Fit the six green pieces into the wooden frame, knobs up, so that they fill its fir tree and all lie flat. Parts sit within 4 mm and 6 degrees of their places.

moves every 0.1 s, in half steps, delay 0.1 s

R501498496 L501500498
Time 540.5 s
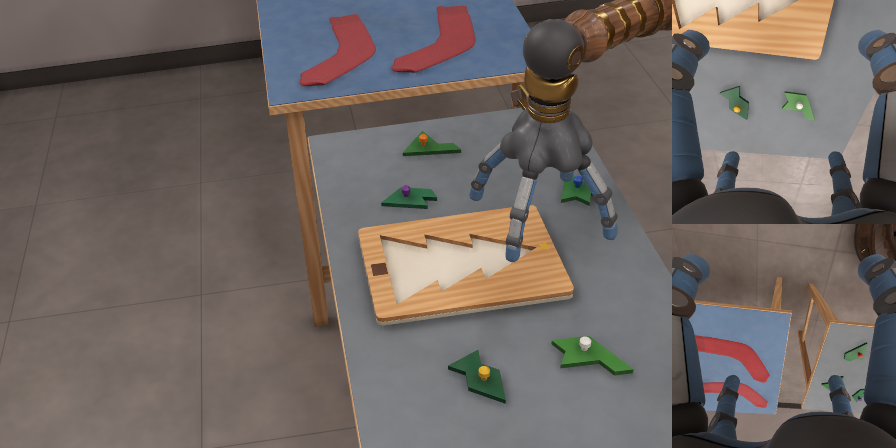C539 R640705751500600500447500415195t500390679i609500679m500609679r391500679e742636726 L566730531500600500553500585195t500610679i610500679m500390679r390500679e649665593

B502500500
B508500500
L499500497 B515500500
R497500501 B522500500
B529500500
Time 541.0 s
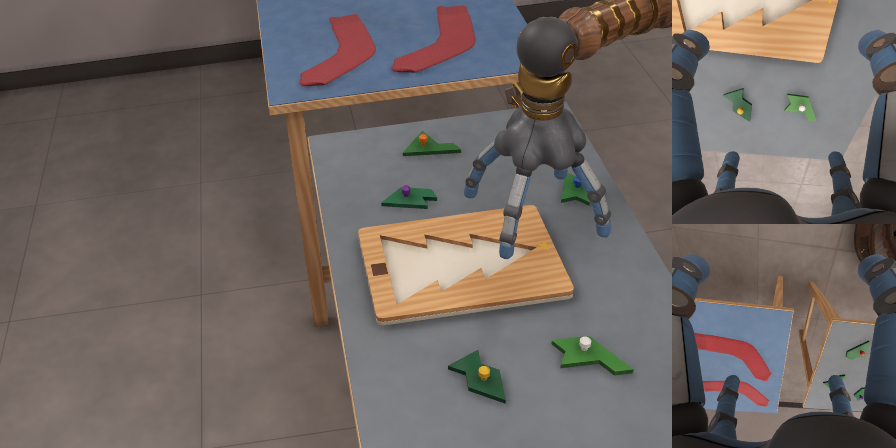C539 R637705753500600500447500415195t500390679i609500679m500609679r391500679e739636728 L562730533500600500553500585195t500610679i610500679m500390679r390500679e646665594

B535500500
B539500500
B541500500
B541500500
B541500500
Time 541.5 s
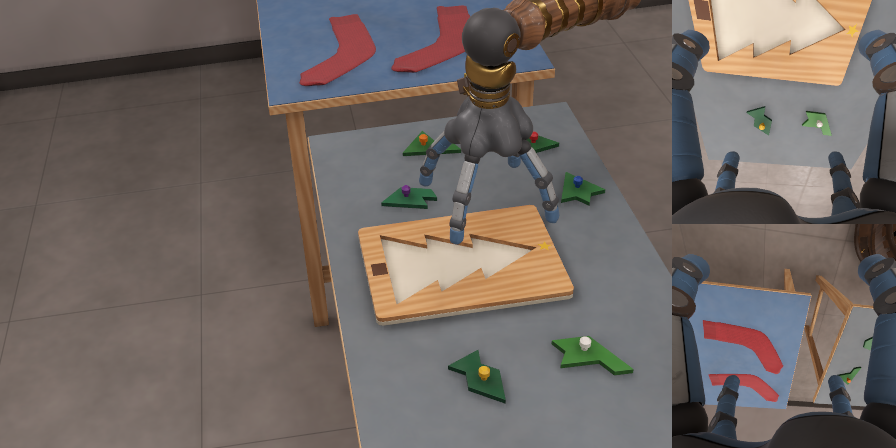C539 R619706764500600500447500415195t500390679i609500679m500609679r391500679e723635738 L544731544500600500553500585195t500610679i610500679m500390679r390500679e629665605

B539500500
B537500500
B532500500
B527500500
B521500500
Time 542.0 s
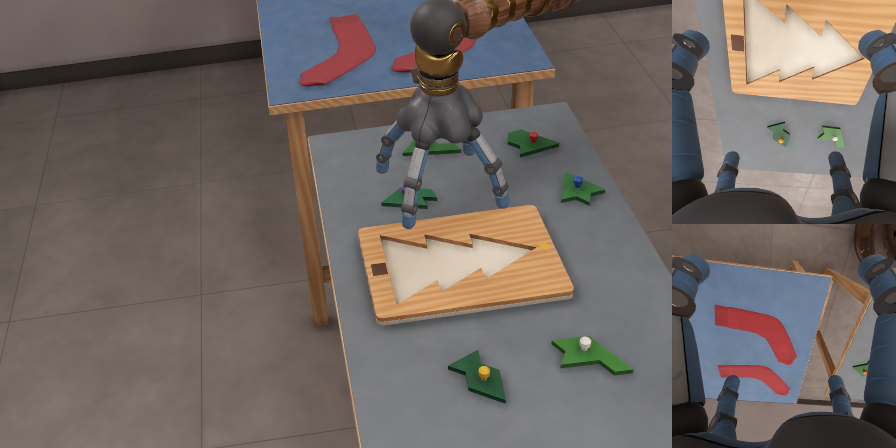C539 R602706775500600499447500415195t500390679i609500679m500609679r391500679e706636749 L527731555500600500553500585195t500610679i610500679m500390679r390500679e612665616

B514500500
hold
hold
hold
hold
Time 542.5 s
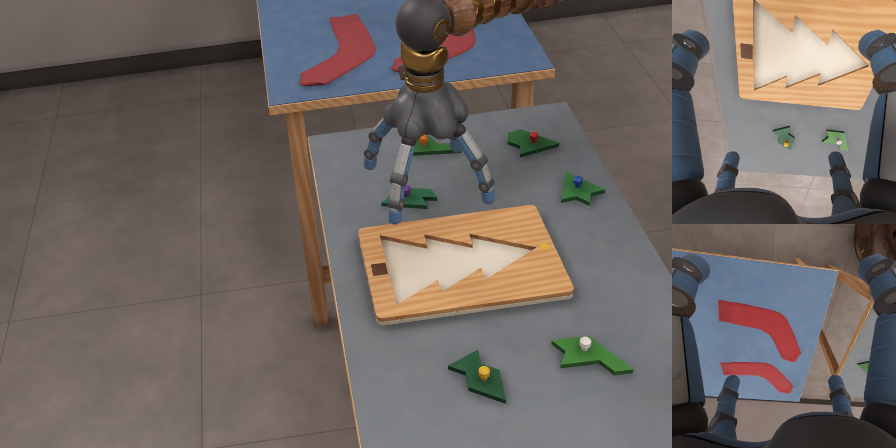C539 R598705777500600500447500415195t500390679i609500679m500609679r391500679e701636753 L524730557500600500553500585195t500610679i610500679m500390679r390500679e607665619

hold
hold
hold
hold
hold
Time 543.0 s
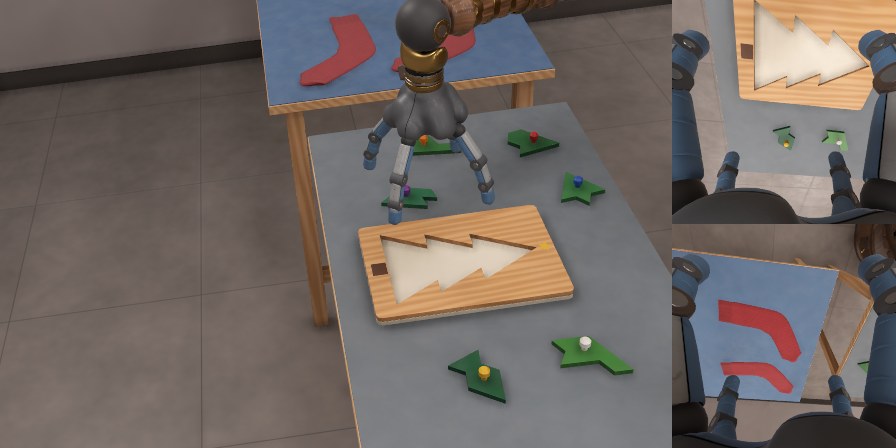C539 R598706777500600499447500415195t500390679i609500679m500609679r391500679e700636753 L523731557500600500553500585195t500610679i610500679m500390679r390500679e606665619

L510502507500506500500t500498500i498500500m500502500r502500500
L517508521500512500500t500493500i493500500m500507500r507500500
L530516545500522500500t500488500i488500500m500512500r512500500
L543524565500532500500t500489500i489500500m500511500r512500500e572508522
L555530583500542500500t500492500i489500500m500511500r511500500e577486543
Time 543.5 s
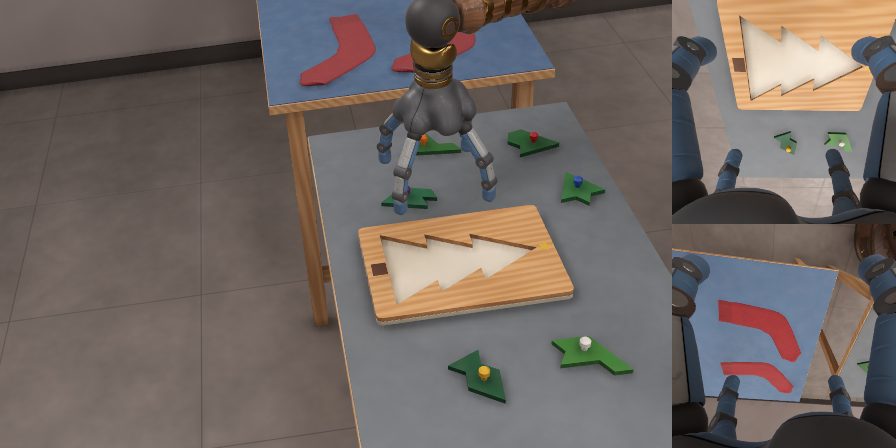C539 R598705777500600500447500415195t500390679i609500679m500609679r391500679e700636753 L527732563500600499561500579186t500603679i603500679m500397679r397500679e614666621

L563534596501546498500t500495500i489500500m500511500r511500500e587484539
L567534598501548498500t500495500i489500500m500511500r511500500e599498518
L566536595501548498500t500494500i489500500m500511500r511500500
L564536594501548498500t500493500i489500500m500511500r511500500
L563536596501548498500t500492500i489500500m500511500r511500500
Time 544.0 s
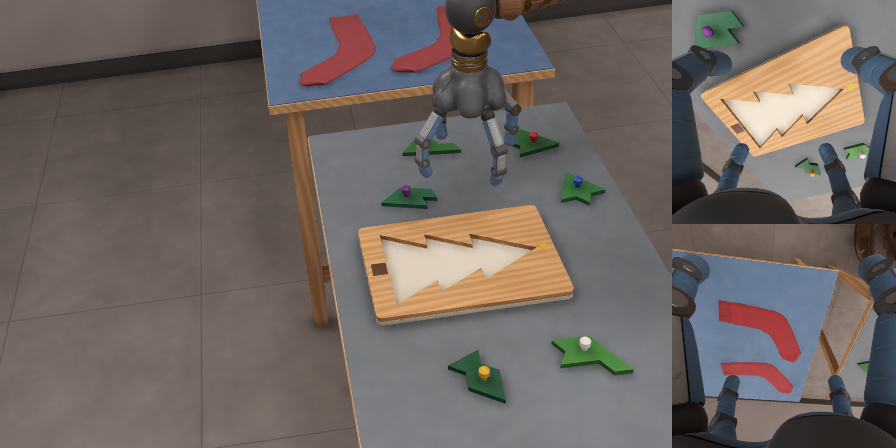C539 R598705777500600499447500415195t500390679i609500679m500609679r391500679e700635753 L546743592499600499591501541154t500590679i584500679m500416679r416500679e641666627

L562536597501548498500t500492500i489500500m500512500r512500500
R499498497 L564534599501548498500t500491500i488500500m500512500r512500500
L565534597501548498500t500491500i488500500m500512500r512500500
L565534597503548499500t500491500i488500500m500512500r512500500
L563534596503548499500t500491500i488500500m500512500r512500500
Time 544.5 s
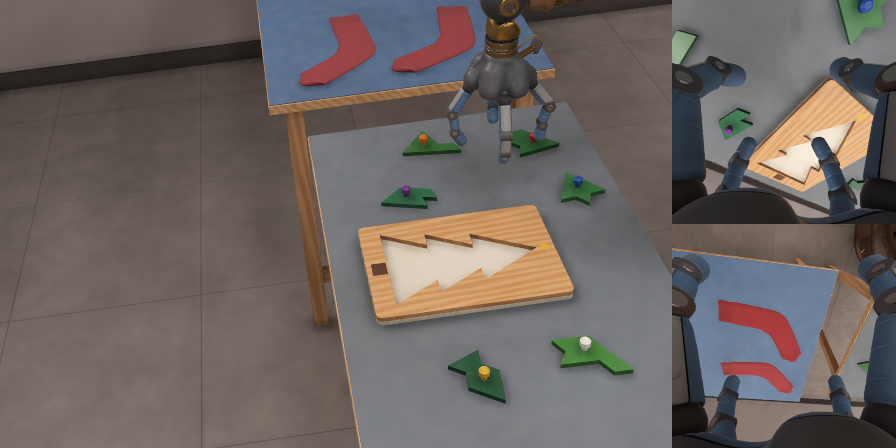C539 R598705777500600500447500415195t500390679i609500679m500609679r391500679e700635753 L562752617500600499600500500127t500578679i569500679m500432679r432500679e665666623

L563534596501548498500t500490500i488500500m500512500r512500500
L563534596500548500500t500488500i488500500m500512500r512500500
L564536594500548500500t500488500i487500500m500513500r513500500
L558538585503544499500t500488500i487500500m500513500r513500500
L549540574503536499500t500487500i487500500m500513500r513500500
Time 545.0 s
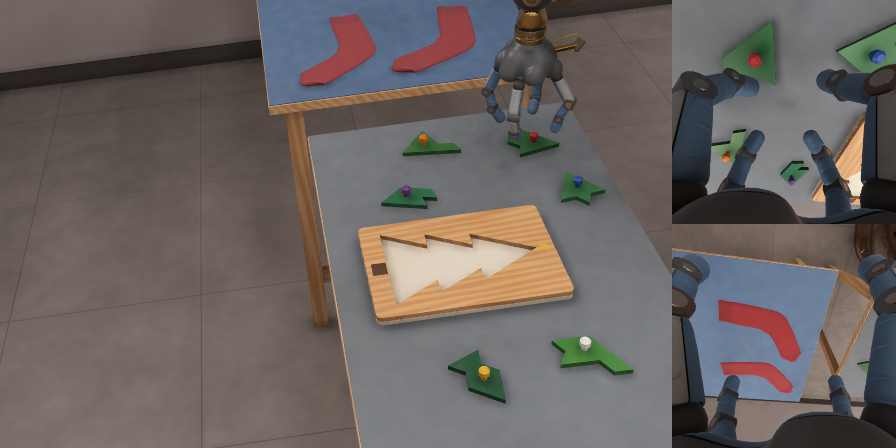C539 R598705777500600500447500415195t500390679i609500679m500609679r391500679e700635753 L581763647500600499587500451089t500560679i549500679m500451679r452500679e677668616

L535540552503526499500t500487500i487500500m500513500r513500500
L520536528503516499500t500487500i487500500m500513500r513500500
L509526508t500487500i488500500m500512500r512500500
L502518501t500487499i493500499m500506499r506500499
Lt500487499i495500499m500505499r504500499
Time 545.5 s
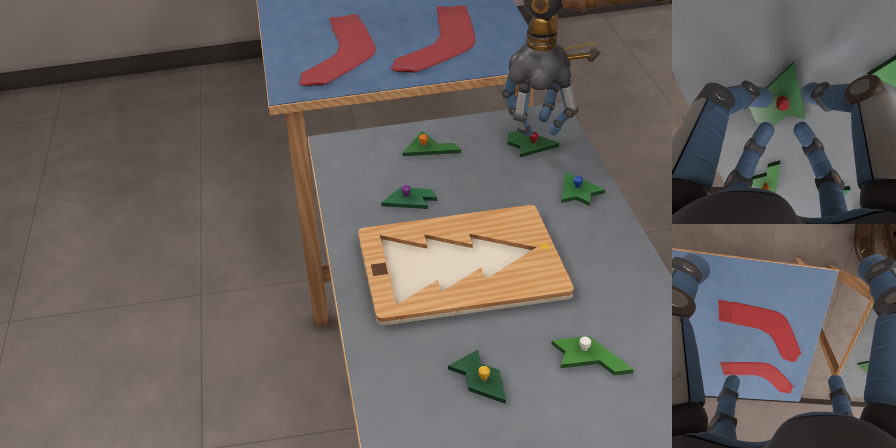C539 R598705777500600500447500415195t500390679i609500679m500609679r391500679e700635753 L588772657500600500577500436054t500541679i532500680m500468680r468500680e677670612

Lt500497499i494500498m500506498r506500498
L501498496t500493496i484500493m500516493r516500493
Lt500497500i500500501m500500501r500500501
Lt500498502i504500502m500496502r496500502
hold
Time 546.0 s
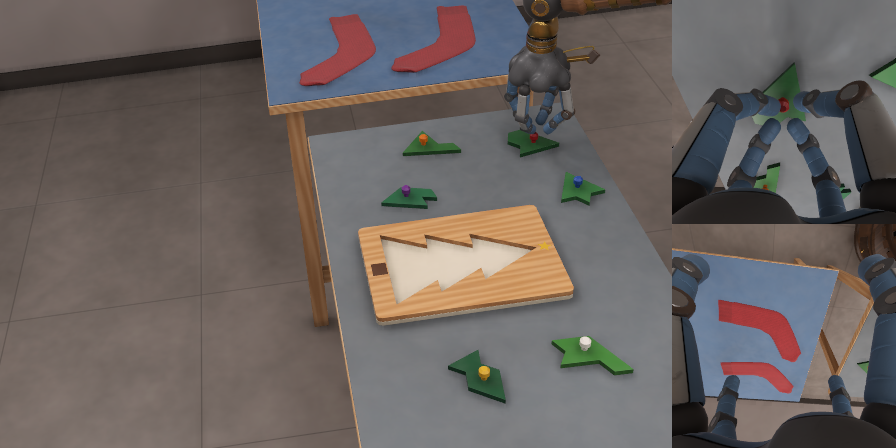C539 R598705777500600500447500415195t500390679i609500679m500609679r391500679e700635753 L588774657500600500577500436028t500528676i519500675m500481675r481500675e677670612

L501498496t500499499i498500499m500502499r502500499
Lt500498499i501500500m500499500r499500500
L501498496t500498500
Lm500497501r497500501
hold
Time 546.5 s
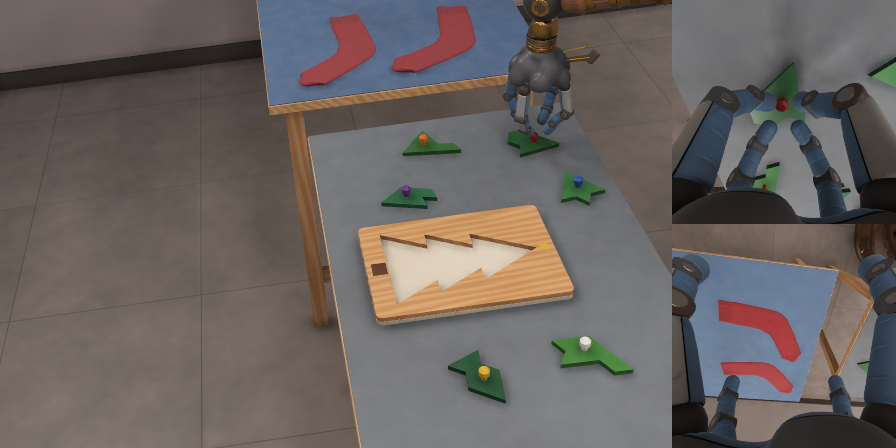C539 R598705777500600500447500415195t500390679i609500679m500609679r391500679e700635753 L588773657500600500577500436034t500527679i526500678m500474678r474500678e677670612

hold
L500514500t500495500i496500500m500504500r504500500
L498530503
L497532501t500495500i495500500m500505500r505500500
L500524500t500495500i495500500m500505500r505500500
L501512498t500495500i495500500m500505500r505500500
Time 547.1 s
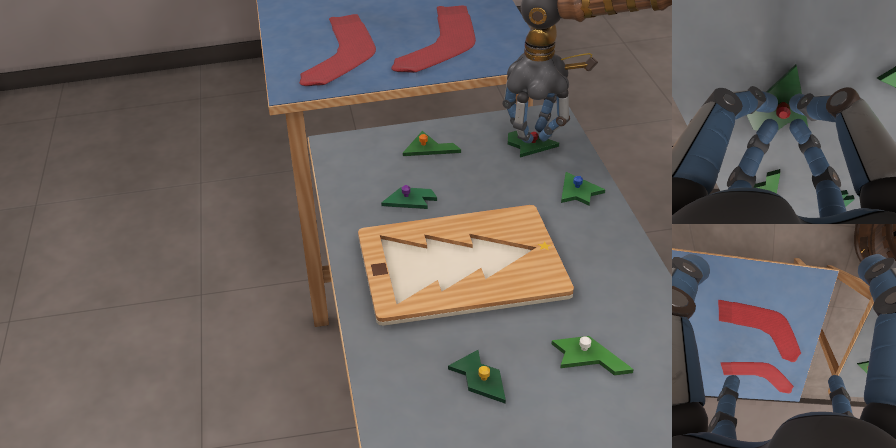C539 R598705777500600500447500415195t500390679i609500679m500609679r391500679e700635753 L587779657500600500577500436026t500522679i523500679m500477679r477500679e674672612

Lt500495500i495500500m500505500r505500500
Lt500495500i495500500m500505500r505500500
L501498498t500495500i495500500m500505500r505500500
Lt500500499i499500500m500501500r506500500
Lt500495497i494500496m500507496r506500496
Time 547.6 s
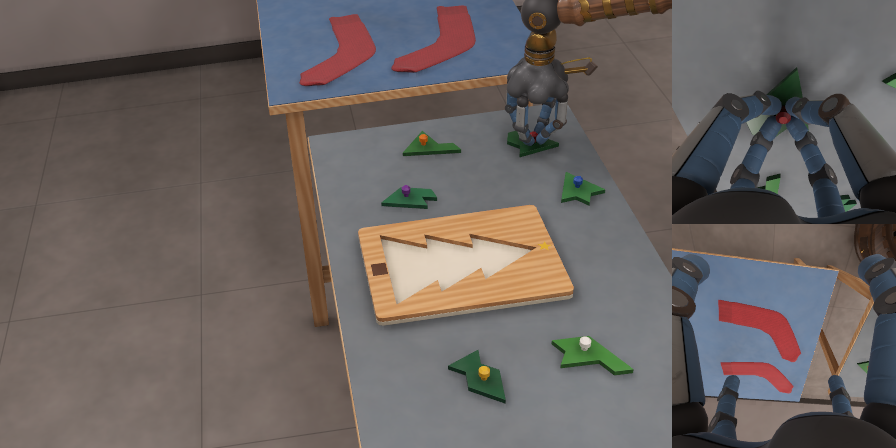C539 R598705777500600500447500415195t500390679i609500679m500609679r391500679e700635753 L587780657500600500577500436015t500516680i518500679m500482680r482500679e674672612

Lt500489493i485500491m500515491r514500491
Lt500484492i478500487m500522487r520500487
L501496498t500485492
L501482498m500521487r520500488
L499466494m500522487
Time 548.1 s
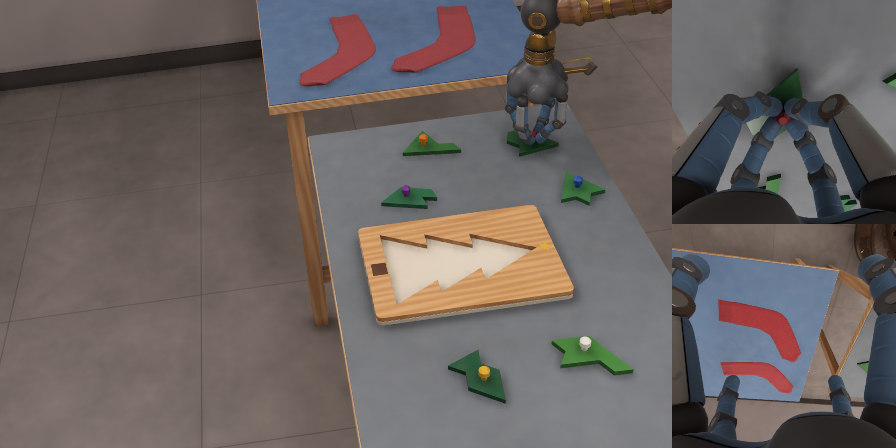C539 R598705777500600500447500415195t500390679i609500679m500609679r391500679e700635753 L587780658500600500577500436012t500515679i516500679m500483679r484500679e674672612

L492450487500492500500t500486491i479500487r520500487e509484518
L481442475500482500500t500485491i478500487m500523486r521500487e508478527
L461452454500464500500i477500486m501524485r522500486e492482530
L441470434498448499500e472484534
L426486416498434499500
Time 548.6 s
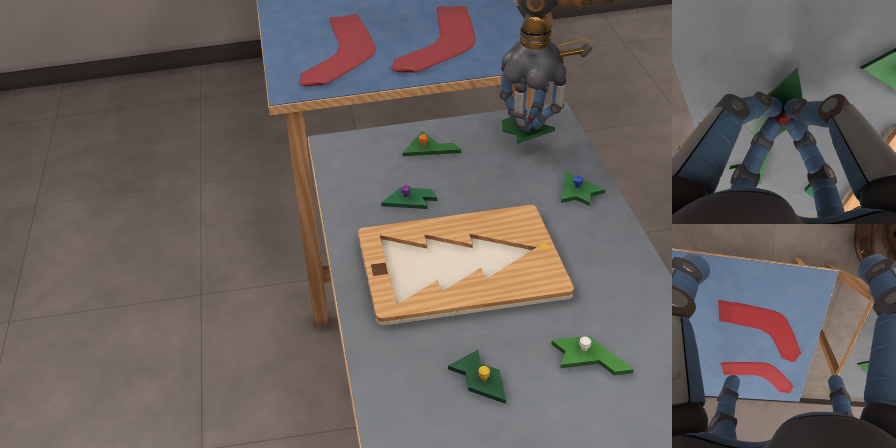C539 R598705777500600500447500415195t500390679i609500679m500609679r391500679e700635753 L583768652500600501586501449012t500514678i516500679m500483679r485500678e676668616

L418496406500426500500
L413498403500422500500
L413498403500422500500
L415498404499424502500
L416498402499424502500
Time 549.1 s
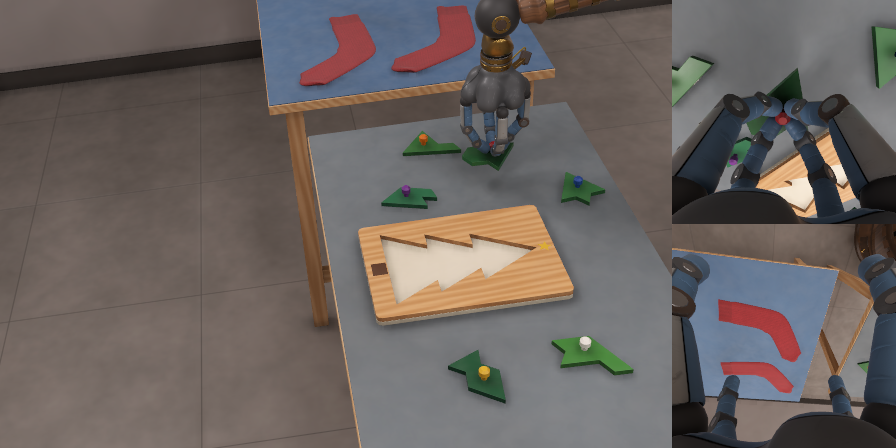C539 R598705777500600500447500415195t500390679i609500679m500609679r391500679e700635753 L560766628501600501599499516012t500514678i516500679m500483679r485500678e659665626

L416498402499424502500
L417498405499424502500
L418498406499424502500
L417498408499426502500e379478500
L417498408499428502500e377476492
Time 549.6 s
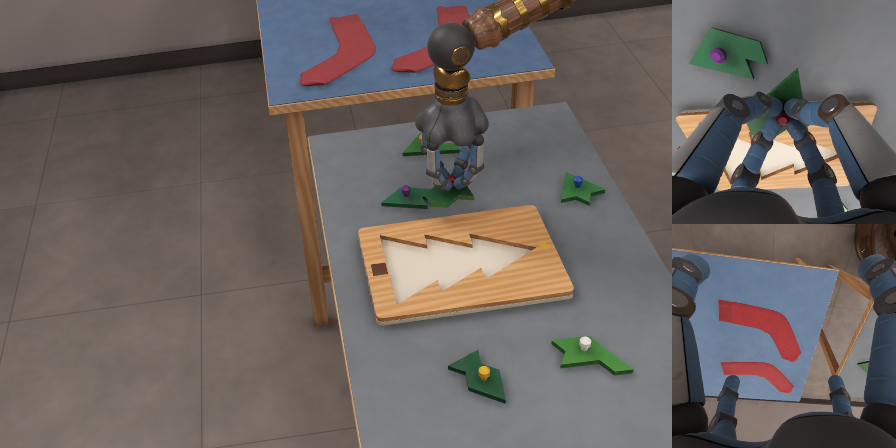C539 R598705777500600500447500415195t500390679i609500679m500609679r391500679e700635753 L536766602501600500561500579012t500514678i516500678m500483679r485500678e629661631

L419498409501428503500
L427504415501432503500
L435512425499440502500
L451522443499456502500
L470526465499474502500
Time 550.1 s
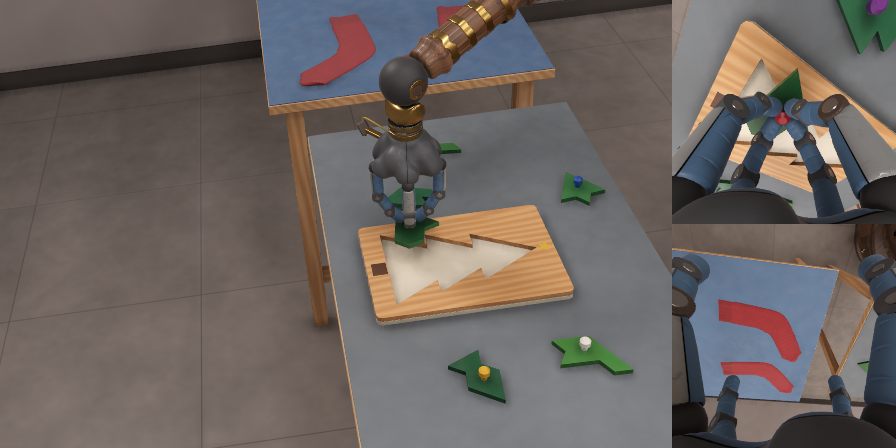C539 R598705777500600500447500415195t500390679i609500679m500609679r391500679e700636753 L516767580501600501505499600012t500514678i516500678m500483679r485500678e598656624

L488526485499488502500
L498520496
L501510498
hold
hold
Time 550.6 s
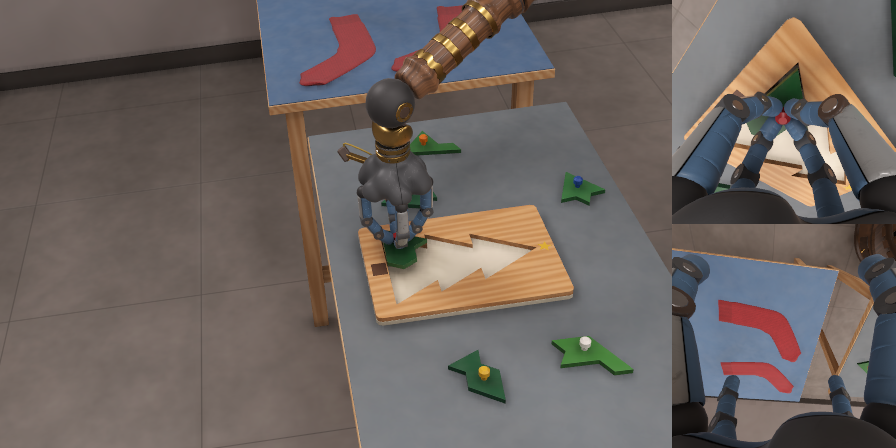C539 R598705777500600500447500415195t500390679i609500679m500609679r391500679e700636753 L510774574500600500487500599012t500514678i516500678m500483679r485500678e592657619

L501500498
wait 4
L503500499
hold
hold
hold
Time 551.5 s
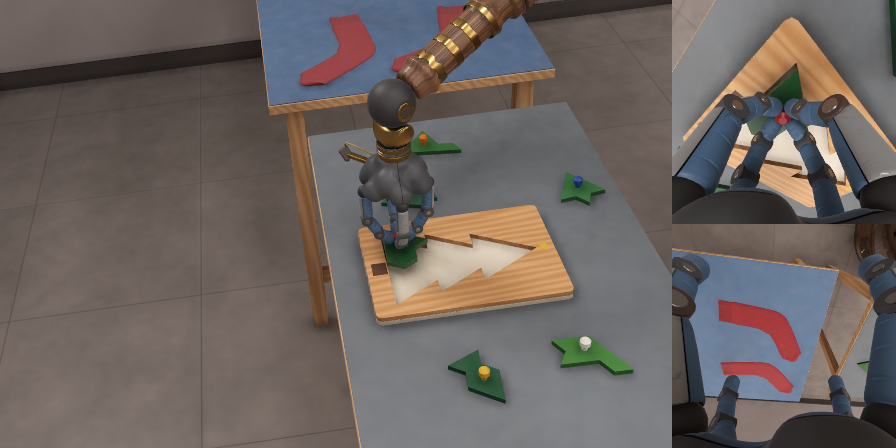C539 R598705777500600500447500415195t500390679i609500679m500609679r391500679e700636753 L510774574500600500487500599012t500514678i516500678m500483679r485500678e592657619

L501500496499498502500
L502502494498494503500
L502504497
L501508498
L501510498
L501510498
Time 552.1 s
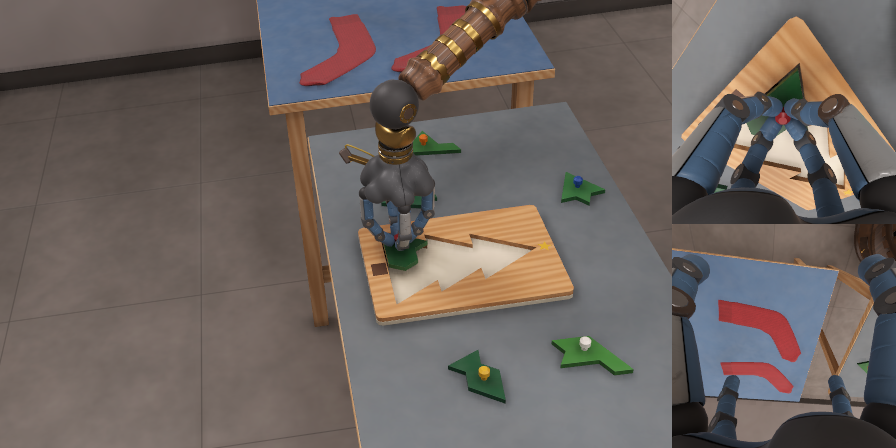C539 R598705777500600500447500415195t500390679i609500679m500609679r391500679e700636753 L511775574499600499484501599012t500514678i516500678m500483679r485500678e593657619

L499508502
L497508501
L498508499
L501506498
hold
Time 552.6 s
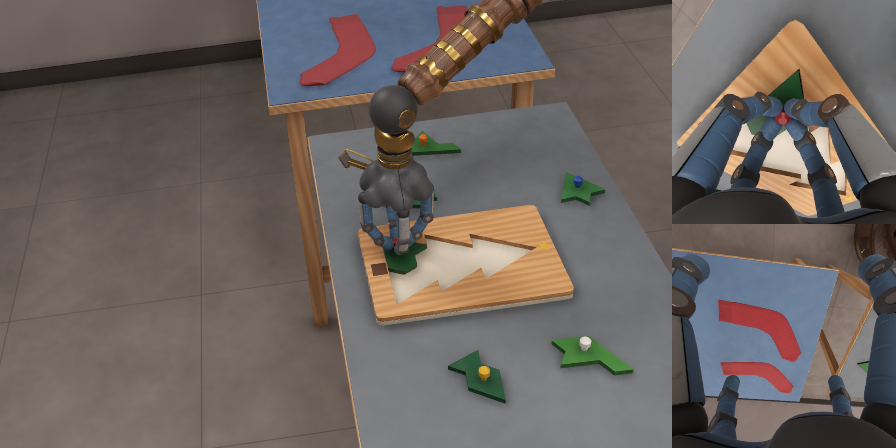C539 R598705777500600500447500415195t500390679i609500679m500609679r391500679e700636753 L510778575499600499484501599012t500514678i516500678m500483679r485500678e592658618

hold
Lt500491495i486500492m501515491r513500492
Lt500498499i497500499m500503499r502500499
Lt500501500i501500500m500499500r499500500
Lt500501500i501500500m500499500r499500500
Lt500502499i502500499m500498499r498500499
Lt500502499i502500499m500498499r498500499
Lt500506500i505500500m500495500r494500500
Lm500496500
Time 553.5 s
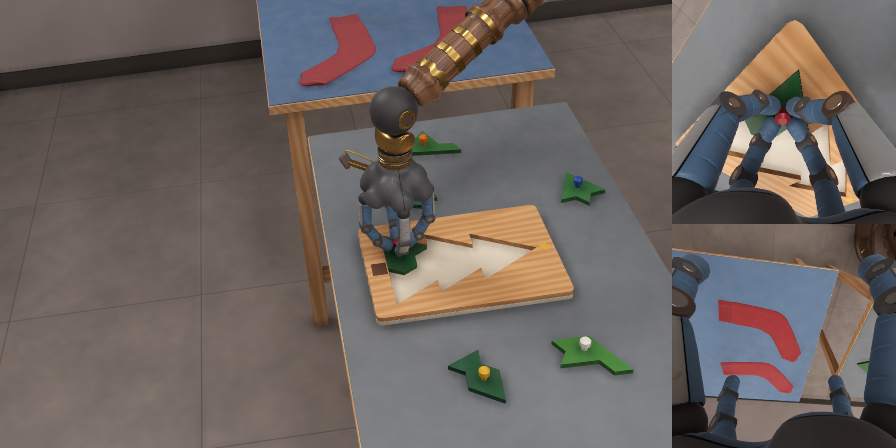C539 R598705777500600500447500415195t500390679i609500679m500609679r391500679e700636753 L510779575499600499484501599018t500517678i519500678m500480679r482500678e592659618

Li503500501m500498501r497500501
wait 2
Lm500501500
hold
Lm500500499
hold
L501494498t500504500i504500500m500496500r495500500
L501480498t500505500m500495500e494488508
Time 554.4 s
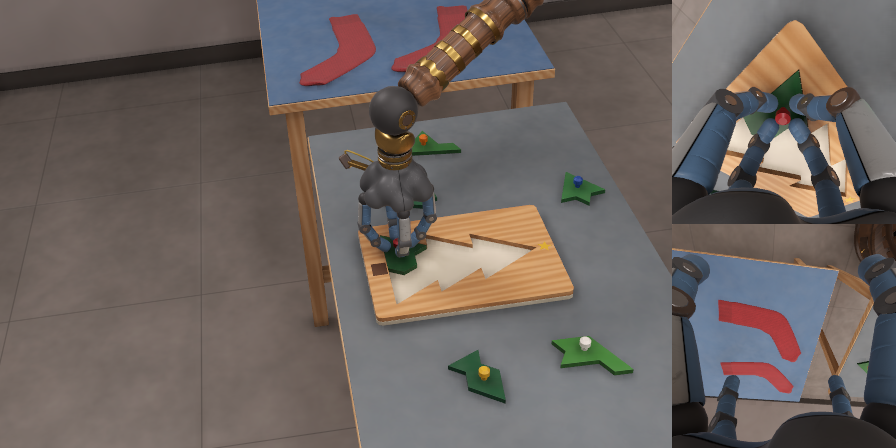C539 R598705777500600500447500415195t500390679i609500679m500609679r391500679e700636753 L510778575499600499484501599026t500523679i523500679m500477679r478500679e592659618

L501466503e498482518
L503454517500496500500e503476528
L507452536500492500500
L510462567501488498500
L514478594501484498500
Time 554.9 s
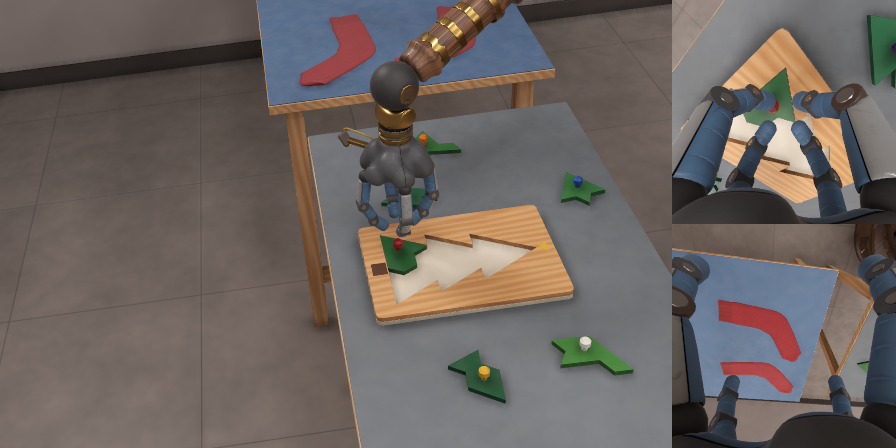C539 R598705777500600500447500415195t500390679i609500679m500609679r391500679e700636753 L511768581498600499480501598035t500527679i527500679m500473679r473500679e594653625

L518492613501480498500
L517502618501480498500
L515508609501482498500e515474527
L514516587501484498500
L510524557501488498500
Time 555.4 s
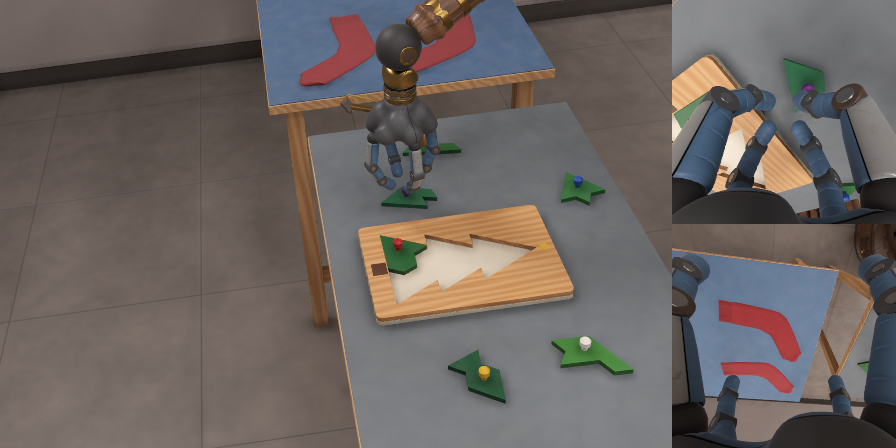C539 R598705777500600500447500415195t500390679i609500679m500609679r391500679e700635753 L515767609500600499465500594035t500527679i527500679m500473679r473500679e602645636

L506528531
L502522511502498501500
L501514498
L502506497
hold
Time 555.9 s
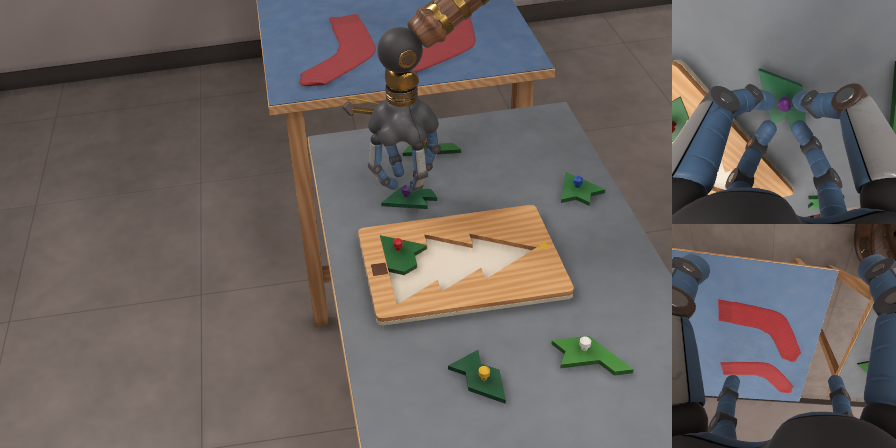C539 R598705777500600500447500415195t500390679i609500679m500609679r391500679e700635753 L517774618500600500459500591035t500527679i527500679m500473679r473500679e603647635

hold
hold
L499512497t500496500i495500500m500504500r505500500
L499526497t500495500i494500500m500505500
L501530496t500495500i494500500r505500500
L502524497t500495500i494500499m500505500r506500500
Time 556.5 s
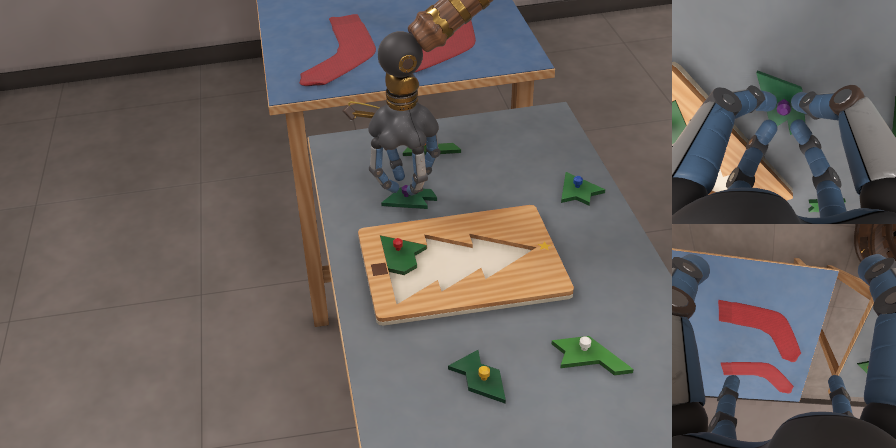C539 R598705777500600500447500415195t500390679i609500679m500609679r391500679e700635753 L516777618500600500459500591030t500524679i524500680m500475679r476500679e602648633

L502512497t500495500i494500499m500505500r505500500
L501502498t500495500i494500500m500505500r506500500
Lt500495500i495500500m500505500r506500500
Lt500495500i497500500m500505500r506500500
Lt500500499i500500499m500506500r501500499
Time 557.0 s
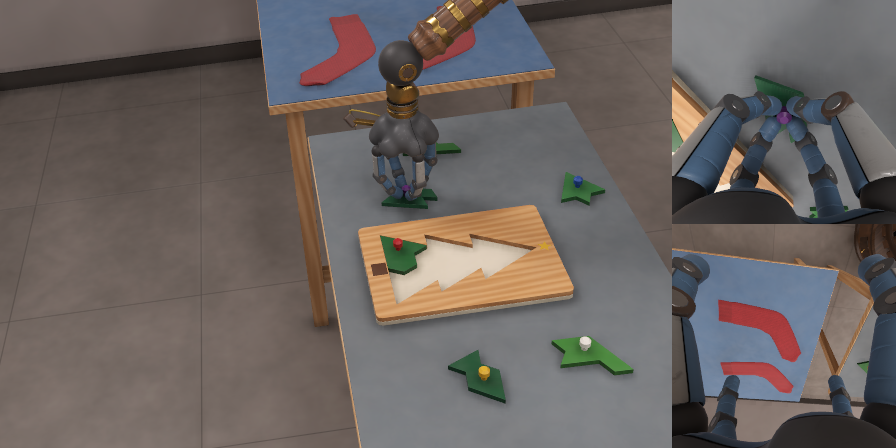C539 R598705777500600500447500415195t500390679i609500679m500609679r391500679e700635753 L517780618500600500459500591016t500518679i517500680m500482679r482500680e601650631

Lt500496497i492500495m500506496r508500495
Lt500490494i483500491m500515491r517500490
Lt500483491i475500486m500521486r524500485
L501494498t500483490i475500485m500522485r525500484
L501482498t500484491
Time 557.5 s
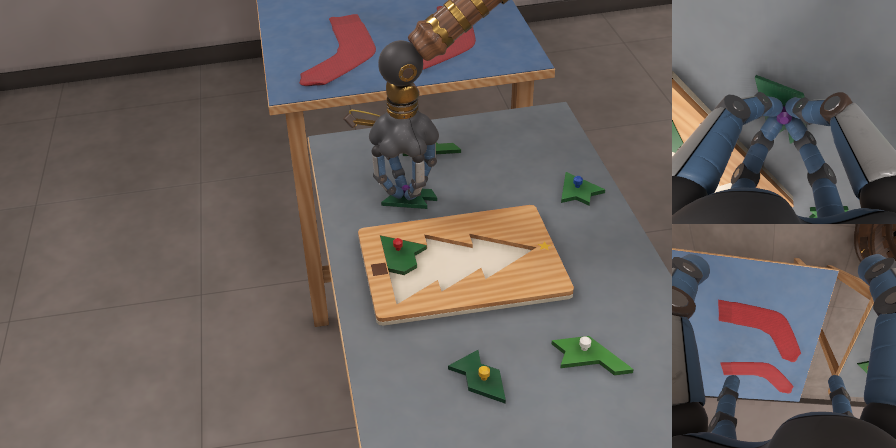C539 R598705777500600500447500415195t500390679i609500679m500609679r391500679e700635753 L517780618500600500459500591013t500516678i516500679m500484679r484499679e601650631

L501466496500502500500t500485491i476501485r525501485
L507450486500508500500m500522486e509478523
L518442469500518500500e518478527
L534452443500538500500
L546470420500554500500
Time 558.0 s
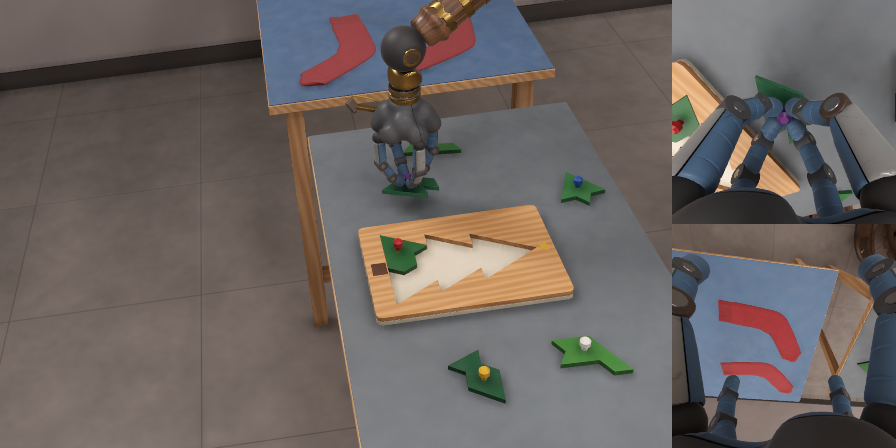C539 R598705777500600500447500415195t500390679i609500679m500609679r391500679e700636753 L518770615499600500466500594012t500516678i515500679m500484678r484499679e605646637

L555488400499566497500
L561498392499572497500
L563504388501574498500
L563504388500576500500
L560506393498572499500
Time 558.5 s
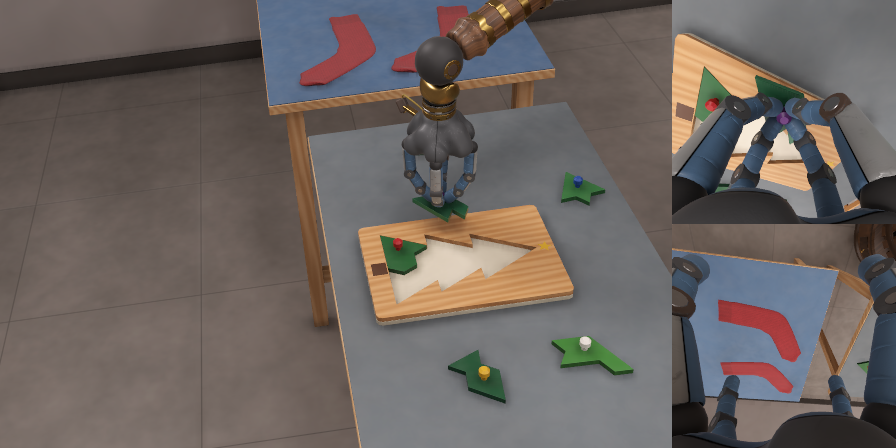C539 R598705777500600500447500415195t500390679i609500679m500609679r391500679e700635753 L533766589499600500527500596012t500516678i515500679m500484678r484499679e621658632

L553512403499566497500
L540522426501550498500
L525530452500530500500
L514528476500514500500
L506522492
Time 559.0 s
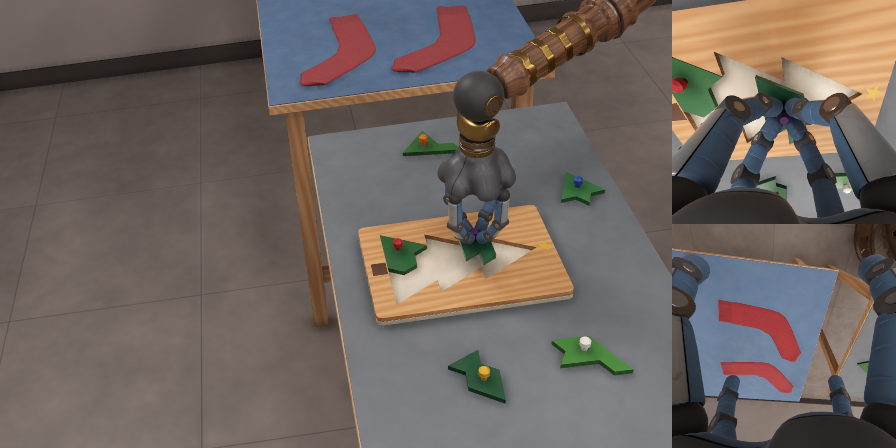C539 R598705777500600500447500415195t500390679i609500679m500609679r391500679e700635753 L545770568499600500571500570012t500516678i515500679m500484678r484499679e633674616

L502514497499500497500
hold
L499498497500500500500
hold
hold
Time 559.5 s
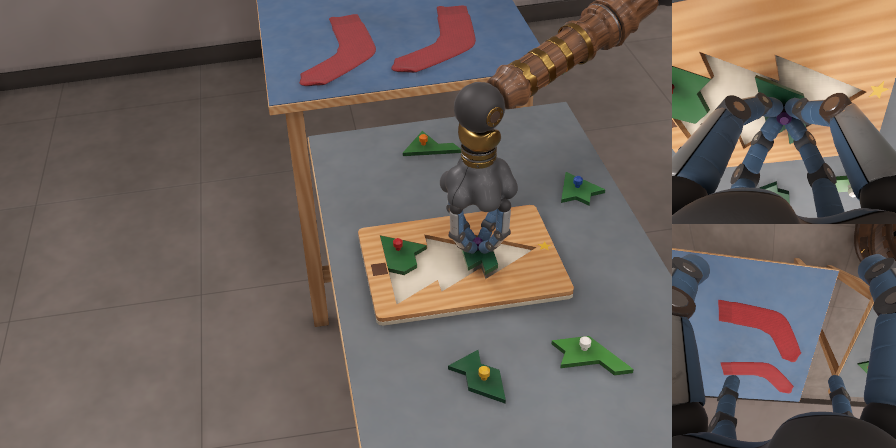C539 R598705777500600500447500415195t500390679i609500679m500609679r391500679e700635753 L546774566500600500574500568012t500516678i515500679m500484678r484499679e633675615

L501500498502494501500
L498502499503488499500r525502485
L497506501503488499500
L498510499
L501510496
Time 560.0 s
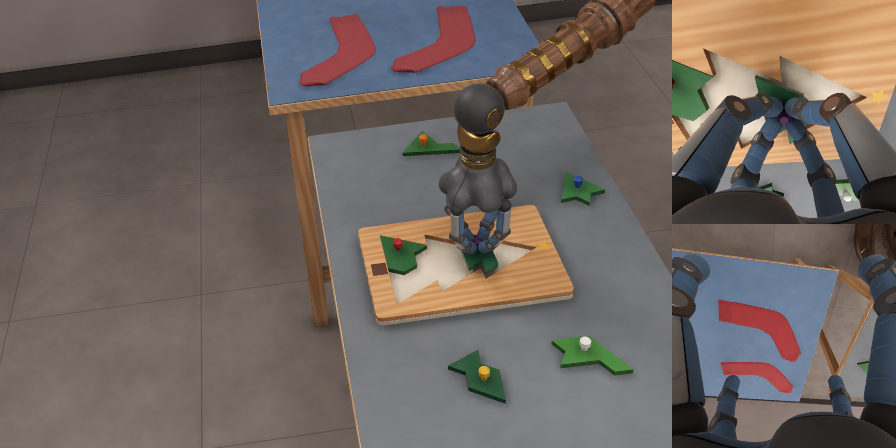C539 R598705777500600500447500415195t500390679i609500679m500609679r391500679e700635753 L545775567500600501569499572012t500516678i515500679m500484678r484500679e631674616

L503510495500504500500
L505510496500508500500
L503508495502508501500
L502508497
L501506498
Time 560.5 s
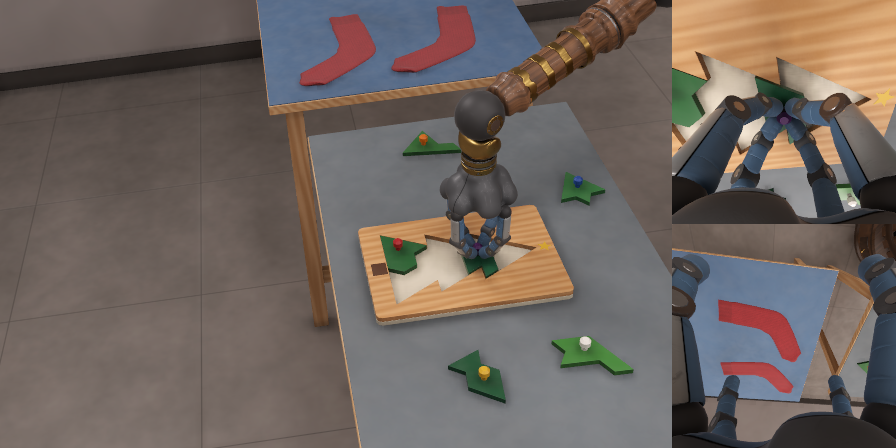C539 R598705777500600500447500415195t500390679i609500679m500609679r391500679e700635753 L546777566500600502572499569012t500516678i515500679m500484678r484500679e632675614

hold
hold
Lt500487493i481502489m500518489r520502488
Lt500495497i492501496m500507496r508501496
Lt500501500i501500500m500499500r499500500
Lt500501500i501500500m500499500r499500500
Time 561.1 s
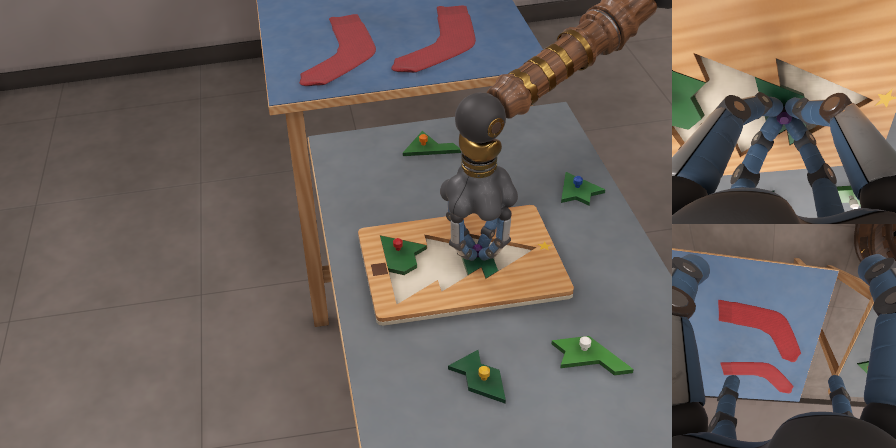C539 R598705777500600500447500415195t500390679i609500679m500609679r391500679e700635753 L546778566500600502572499569013t500516679i516500679m500484678r484500679e632675614

Lt500502500i501500500m500498500r498500500
Lt500502499i502500499m500498499r498500499
Lt500505499i506500499m500495499r495500499
Lt500504500m500496500r495500499
Li504500500r496500500
hold
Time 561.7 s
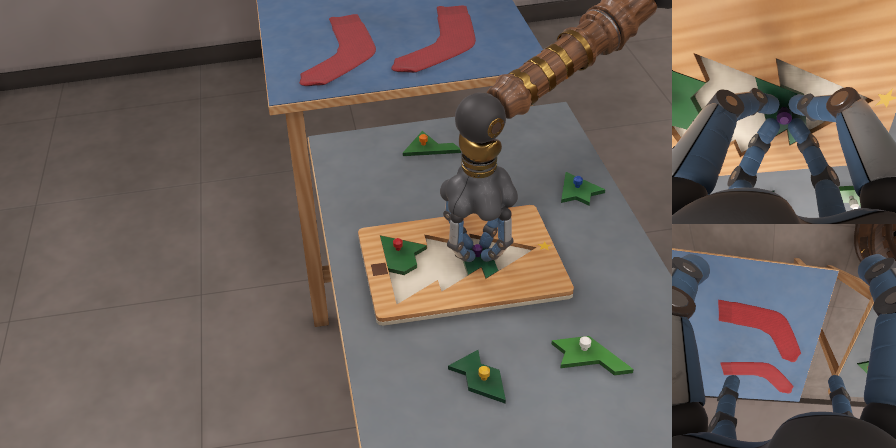C539 R598705777500600500447500415195t500390679i609500679m500609679r391500679e700635753 L546778566500600502572499569024t500522678i521500678m500479678r478500679e632675614

Lr500501500
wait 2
L501486496t500504500i505500500m500495500r496500500
L502470494500502500500
L509458487500510500500t500504500
L518452473500520500500
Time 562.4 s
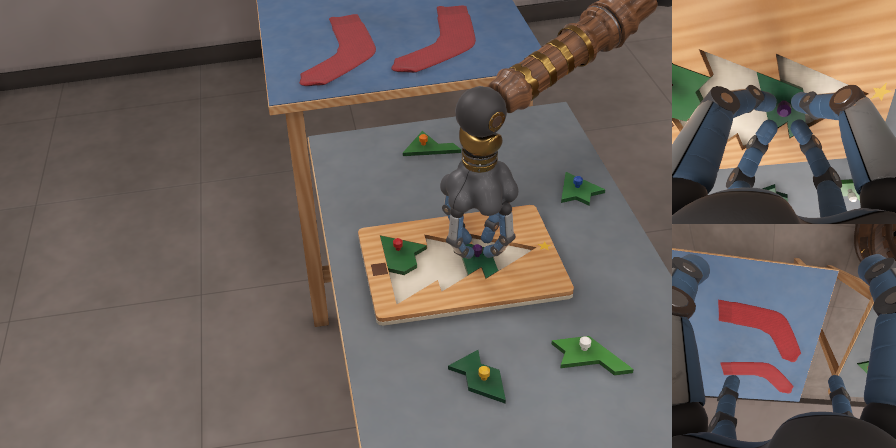C539 R598705777500600500447500415195t500390679i609500679m500609679r391500679e700635753 L546774565500600502573499568033t500526679i526500678m500474678r474500678e632675614

L532460449500540500500
L545476426500560500500
L557490408498574499500
L561496399499580497500
L561500399501580498500
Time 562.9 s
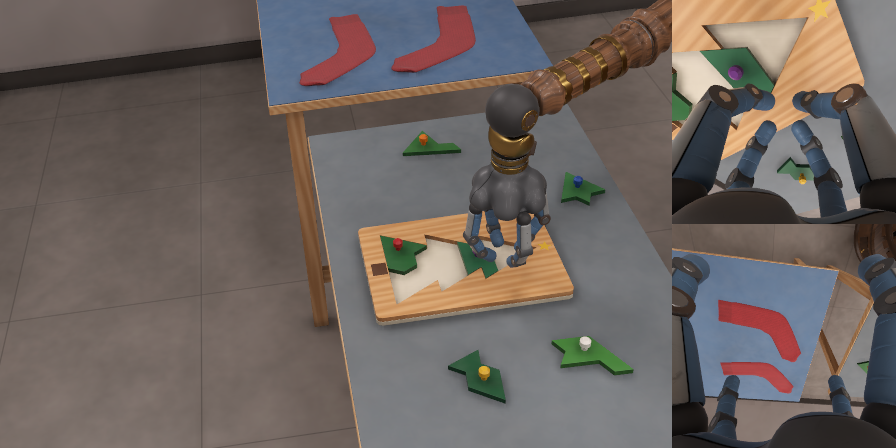C539 R598705777500600499447500415195t500390679i609500679m500609679r391500679e700635753 L556766550500600500595500530035t500527679i528500679m500473678r473500679e643681605

L560502400500580500500
L555500412500574500500
L547500423500562500500e492506487
L543500430498556499500e463496516
L541504431498556499500e451494520
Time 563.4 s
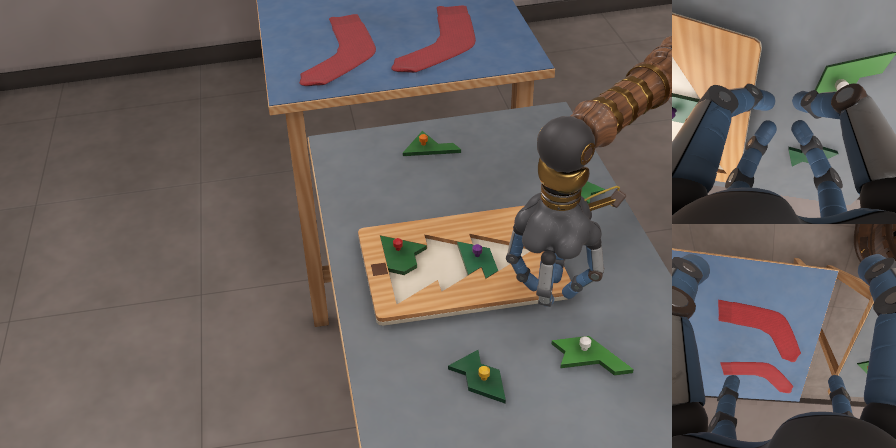C539 R598705777500600500447500415195t500390679i609500679m500609679r391500679e700635753 L572766523499600501590501456035t500527679i528500679m500473678r473500679e649687593

L541510431498556499500e446496512
L541518436500552500500e450498502
L531524451500540500500e463500497
L520526467498524499500e475498498
L510524485498510499500e481496504
